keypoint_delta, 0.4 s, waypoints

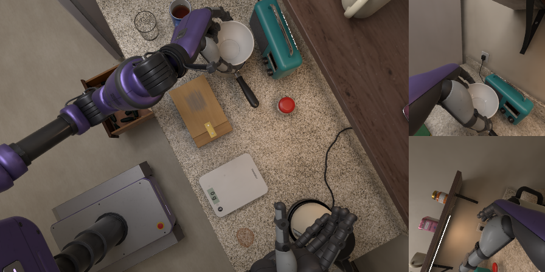R 282 728 -165, 21 -17 96, 96 23 -17, 168, tips 26 -18 216, 37 182 218, 7 183 219, -22 184 213, -49 181 180. L 80 893 349, 64 77 4, 6 0 -100, 96, tips 26 2 218, 26 -162 219, 11 -79 110, -18 -74 98, -39 -73 89. Camera 1074, 0 100 5, 100 0 0

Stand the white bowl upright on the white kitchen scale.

R500500500499500500499499499 L511499365483499490517499459t502468502i502532501m500500500r500499499l501500500
